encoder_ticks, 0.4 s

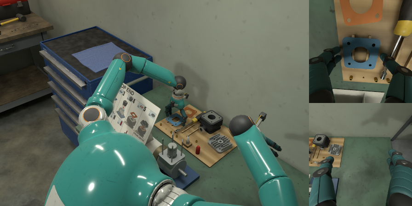R joints 32 123 29 131 -83 67 -30, 463 -253 306, 70 6 -72, 8 -100 0, 126, tips 0 -75 146, 12 74 147, -12 74 147. L joints 132 64 -121 89 -68 62 -49, 574 258 26, 1 3 -100, 2 -100 -3, 95, tips 0 57 145, 12 -55 147, -12 -55 147. Torso joints 381. Base. Camera -290 -567 1017, 52 61 -60, 76 -65 0
2413,3443,2383,3538,1106,2808,1711,126,0,-75,146,12,74,147,-12,74,147,3551,2780,674,3057,1279,2759,1493,95,0,57,145,12,-55,147,-12,-55,147,381,0,0,2048

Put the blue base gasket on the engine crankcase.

2412,3445,2383,3537,1106,2807,1711,126,0,-75,146,12,74,147,-12,74,147,3546,2778,675,3055,1278,2755,1494,87,0,50,146,12,-53,146,-12,-53,146,381,0,0,2048
